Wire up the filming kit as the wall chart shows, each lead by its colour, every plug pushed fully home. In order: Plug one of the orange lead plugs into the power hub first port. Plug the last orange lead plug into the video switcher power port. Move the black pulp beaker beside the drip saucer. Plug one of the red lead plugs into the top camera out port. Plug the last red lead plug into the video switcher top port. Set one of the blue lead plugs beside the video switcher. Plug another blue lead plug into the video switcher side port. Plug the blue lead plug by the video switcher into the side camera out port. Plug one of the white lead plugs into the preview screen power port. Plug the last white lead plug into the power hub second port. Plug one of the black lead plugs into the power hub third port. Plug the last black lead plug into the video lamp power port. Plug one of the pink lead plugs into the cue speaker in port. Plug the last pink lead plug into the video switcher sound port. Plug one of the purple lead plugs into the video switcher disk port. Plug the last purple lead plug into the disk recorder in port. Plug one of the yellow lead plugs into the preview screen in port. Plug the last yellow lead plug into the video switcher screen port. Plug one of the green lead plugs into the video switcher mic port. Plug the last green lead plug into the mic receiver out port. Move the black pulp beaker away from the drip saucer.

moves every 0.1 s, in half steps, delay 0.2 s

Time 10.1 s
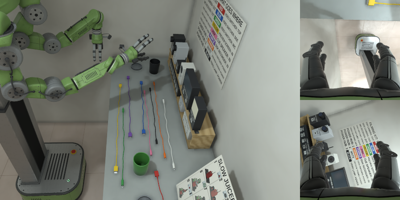C543 R509674546575491566505402482126t518426647i518574647m482574647r482426647e397693466 L430717592500600500508500400126t518574647i518426647m482426647r482574647e369681553

R498558419412486478500
R495558414417484482500
R491554409422484485500
R489550406427484489500
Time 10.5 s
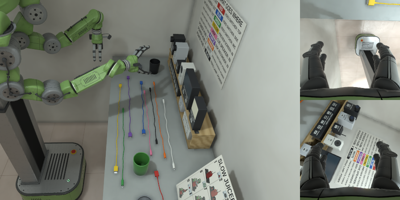C543 R509687532570523568483413546126t518426647i518574647m482574647r482426647e396693460 L430717592500600500508500400126t518574647i518426647m482426647r482574647e369681553

R486544405432484493500
R484540409437484497500
R482534413444484500500
R481526419452486501500
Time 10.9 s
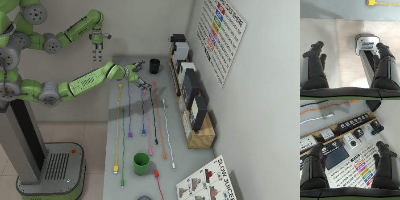C543 R507699512566550556468451581126t518426647i518574647m482574647r482426647e395692456 L430717592500600500508500400126t518574647i518426647m482426647r482574647e369681553

R482522428458486502500
R483516436463488503500
R484514445469490504500
R488510457476494504500
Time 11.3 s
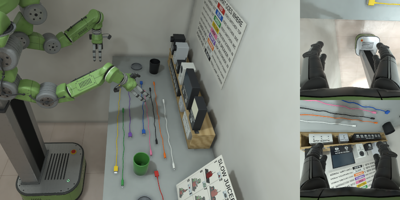C543 R503706494561568541458483589126t518426647i518574647m482574647r482426647e395691453 L430717592500600500508500400126t518574647i518426647m482426647r482574647e369681553

R490506471484496501500
R492504481491496501500
R494500492496498501500
R498498497
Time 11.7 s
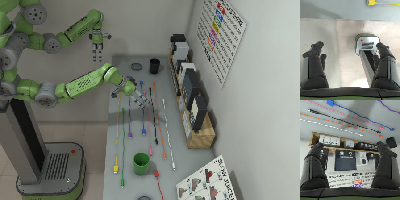C543 R501709484557576532453498588126t518426647i518574647m482574647r482426647e394690452 L430717592500600500508500400126t518574647i518426647m482426647r482574647e369681553

hold
hold
hold
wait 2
R494498499
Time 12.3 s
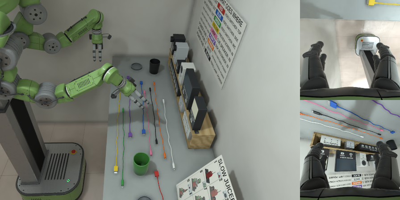C543 R500709483557576531452500588126t518426647i518574647m482574647r482426647e394690452 L430717592500600500508500400126t518574647i518426647m482426647r482574647e369681553

Re494480499
hold
Re498484501
R499498498
R498500497500502500500t500504500i500496500m500496500r500504500 L501498502t500496500i500504500m500504500r500496500
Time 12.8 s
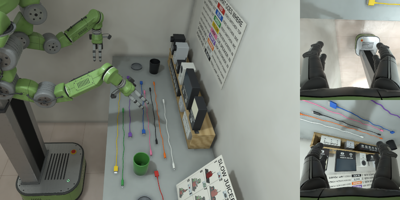C543 R500709483557577531452500588126t518426647i518574647m482574647r482426647e393689452 L430717592500600500508500400126t518574647i518426647m482426647r482574647e369681553

R497502495500506500500t500509500i500491500m500491500r500509500 L510496508500504500500t500490500i500510500m500510500r500490500
R495504493498512501500t500512500i500488500m500488500r500512500 L526494516500510500500t500488500i500512500m500512500r500488500
R494510487499520503500t500510500i500489500m500489500r500511500 L546490529500520500500t500490500i500511500m500511500r500489500
R493516483499528503500t500507500i500489500m500489500r500511500 L563488539501528502500t500493500i500511500m500511500r500489500
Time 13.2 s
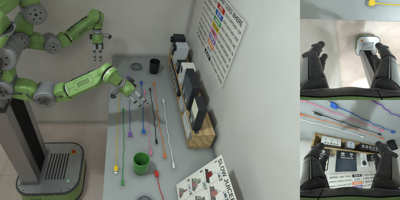C543 R500709482557577530454500589122t518431647i518569647m482569647r482431647e393689452 L431716593500600500507500400122t518569647i518431647m482431647r482569647e370681554

R493520478498534504500t500505500i500489500m500489500r500511500 L571490541501534502500t500495500i500511500m500511500r500489500
R491522477498536504500t500505500i500489500m500489500r500511500 L571492534501538502500t500495500i500511500m500511500r500489500
R489522476498538504500t500506499i500489499m500489499r500511499e494504502 L566496525502538503500t500494500i500511499m500511499r500489499e565486531
R488522475499538506500t500507500i500489495m500489495r500511495e491500504 L559498515503538505500t500493500i500511494m500511494r500489494e556484522
